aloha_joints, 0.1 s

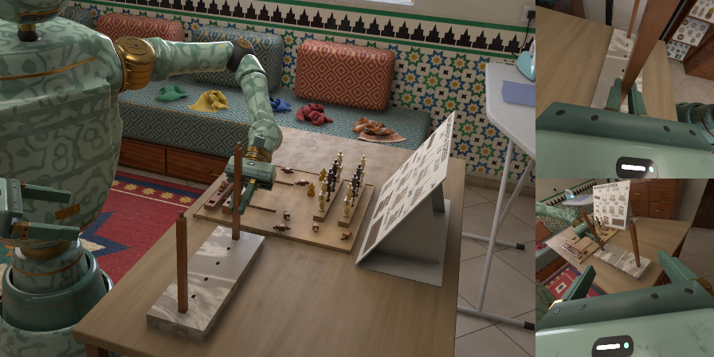R joints 89 76 -83 131 -68 26 -42, 461 -157 264, 36 88 -33, 93 -38 0, 110. L joints 73 86 -92 116 -40 33 -96, 446 247 114, 36 -79 -50, -91 -42 0, 13. Torso joints 281. Base. Camera 1219 -505 752, -60 66 -46, 72 69 6
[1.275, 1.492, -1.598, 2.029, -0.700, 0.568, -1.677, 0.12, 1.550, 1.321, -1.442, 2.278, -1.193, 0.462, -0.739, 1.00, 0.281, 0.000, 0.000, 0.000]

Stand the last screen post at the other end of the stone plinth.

[1.328, 1.473, -1.695, 2.008, -0.635, 0.544, -1.752, 0.00, 1.551, 1.321, -1.442, 2.278, -1.194, 0.462, -0.738, 1.00, 0.281, 0.000, 0.000, 0.000]
